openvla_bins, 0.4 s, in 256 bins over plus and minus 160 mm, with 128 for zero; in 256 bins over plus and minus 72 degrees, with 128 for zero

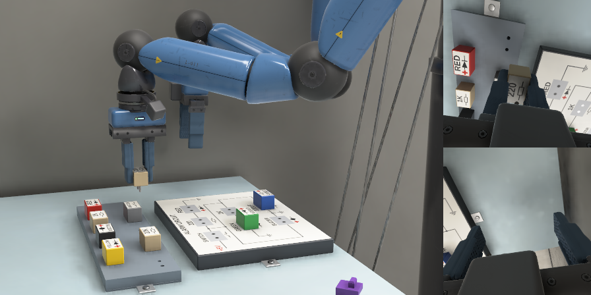R -64 -21 1378, -4 98 20, -22 -21 95, 94. L -150 49 1212, 0 98 22, 95 -7 30, 25. Camera 1197, 0 -98 -22

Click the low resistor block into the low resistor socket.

128 128 128 128 128 128 255 198 144 80 128 128 128 1
